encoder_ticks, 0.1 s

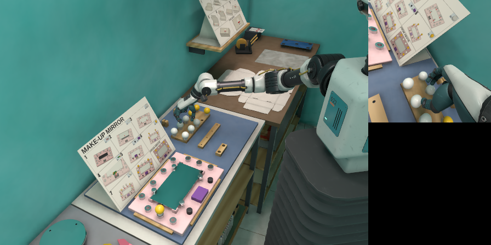R joints 3 54 79 58 -51 -5, 433 -576 114, -3 2 -100, 100 -9 -3, 42, tips 15 19 124, 24 75 125, 7 75 125, -10 41 66, -21 39 60. Torso joints 455. Base. Camera 574 659 1024, -8 -80 -60, -99 13 -3
2081,2664,2947,2706,1464,1989,42,15,19,124,24,75,125,7,75,125,-10,41,66,-21,39,60,455,0,0,2048

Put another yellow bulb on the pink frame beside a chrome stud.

2080,2689,2868,2712,1513,2017,42,15,19,125,24,75,125,7,75,125,-10,40,66,-21,39,60,455,0,0,2048
